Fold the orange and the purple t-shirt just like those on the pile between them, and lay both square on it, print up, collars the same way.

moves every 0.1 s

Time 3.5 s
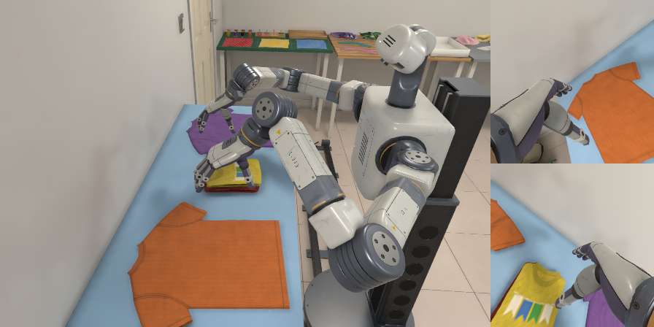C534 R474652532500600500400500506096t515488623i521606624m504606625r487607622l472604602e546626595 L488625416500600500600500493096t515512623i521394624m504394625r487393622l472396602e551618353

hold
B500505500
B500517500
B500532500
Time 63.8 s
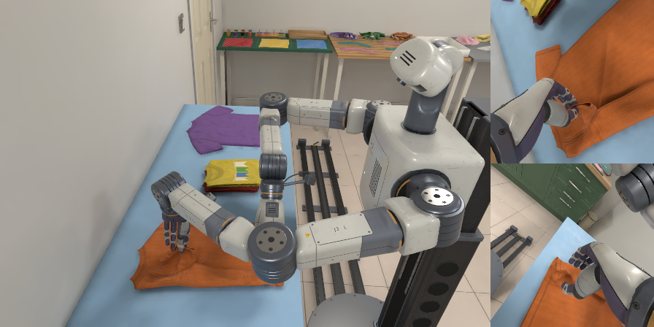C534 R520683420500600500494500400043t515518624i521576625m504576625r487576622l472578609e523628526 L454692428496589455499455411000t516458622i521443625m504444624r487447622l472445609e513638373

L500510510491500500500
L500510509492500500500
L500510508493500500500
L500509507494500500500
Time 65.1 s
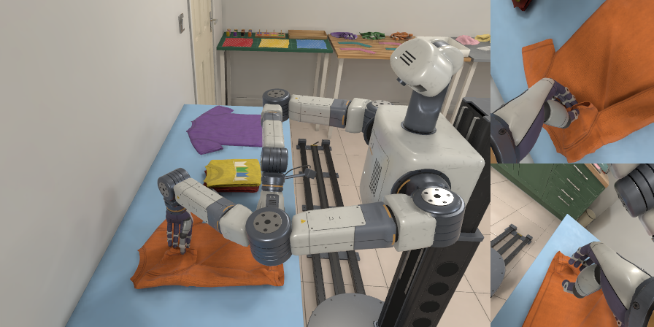C534 R520681429500600500490500400038t515522624i521574625m504575625r487572622l472574609e526628533 L454697431496582443500442418008t515463623i521440625m504439625r487440622l472439609e512638385

R501496526500504500500t499500500i500497500m500496500 Lt500514502i500490501m500492501r500492500l500492500
R500496525500504500500t500504500m500498500 L500499499r500494500l500492500
R499497525500504500500t500498501m500498500 L500498500t500507500i500494500m500494500r500493500l501492500
R499497526500504500500 L500497501
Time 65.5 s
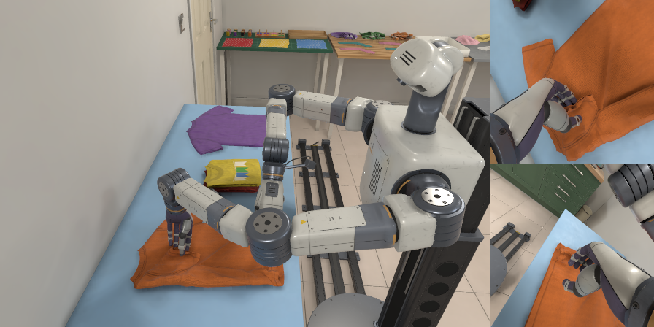C534 R520680438500600500485499401032t515525624i521571625m504573625r487572622l472574609e532627544 L454697431496582443500443418027t515474625i521432625m504432626r487432622l472430609e512638385

R499497525500503500500 L500496503501500500500t500504500i500497500m500496500r500496500l500496500
R499498524501503500500t500499500e515494522 L501494505502500500500t500502500
R499498524501504499500 L501490507503501500500
R499498524500504499500 L500488508503500499500
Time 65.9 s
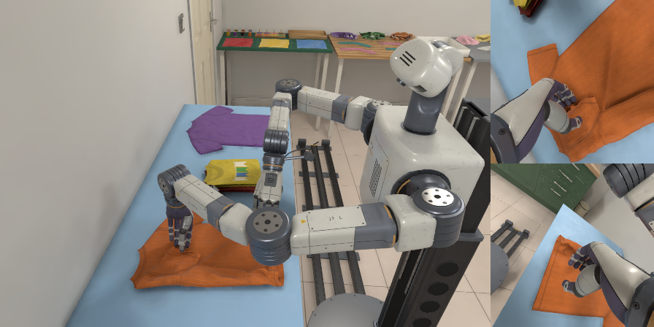C534 R520679449500600500479500402034t515522625i521571625m504572625r487572622l472574609e538626553 L454693433495584445499445416033t515477624i521429625m504429626r487429622l472426609e512637385

R498499524500504500500 L500487508504500500500
R496501524500504500500 L501487507505500500500
R493501524500505500500 L501487502506500500500
R490500525500505500500 L501487497507500499500
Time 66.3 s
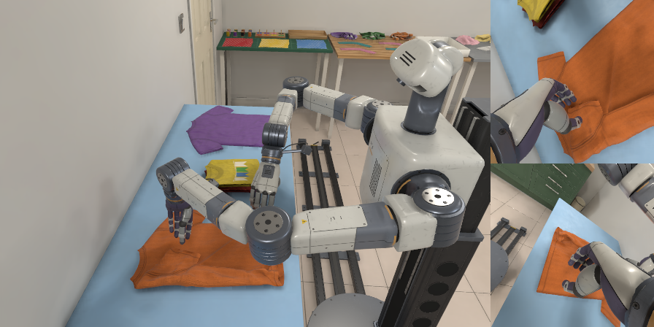C534 R518679458500600499474499404034t515522625i521571625m504572625r487572622l472574609e546626561 L455689436496587450499450413033t515477624i521429625m504428626r487429622l472426609e512635383

R486500526501505500500 L503486491508500499500
R482500527501505500500 L506485486510499499500e503498468
R479500526500505500500 L508486482512499498500
R477500524500505500500 L510486480513499498500
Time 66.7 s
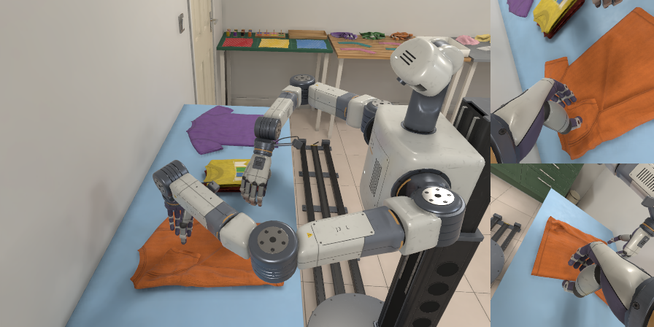C534 R510679470500600500466500406034t515522625i521571625m504572625r487572622l472574609e553626566 L457682430498594465499465406033t515477624i521429625m504428626r487428622l472426609e513635371

R476500522500505500500 L512487480513499498500
R477500518500505500500 L513487483512500499500
R477500515500504500500 L515490487511500499500
R477500511500503500500e496498497 L518493492510500499500
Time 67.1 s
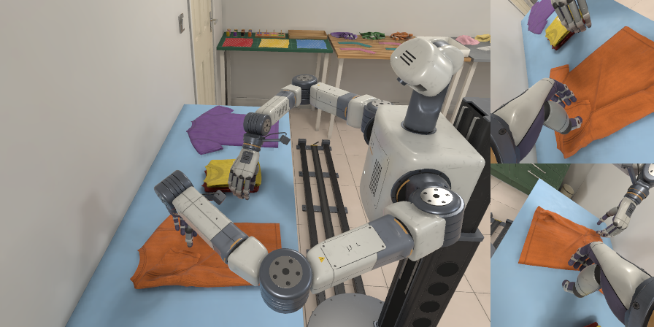C534 R501679478500600500460500408034t515522625i521571625m504572625r487572622l472574609e555627568 L463678424499598481499481402033t515477624i521429625m504428626r487429622l472426609e518638357

R477501508500503500500e494497496 L524495495508500499500
R476501506 L530496496507499499500e515506471
R475501505500502500500 L538496497507499499500
R474502505500502501500 L543496497507499500500
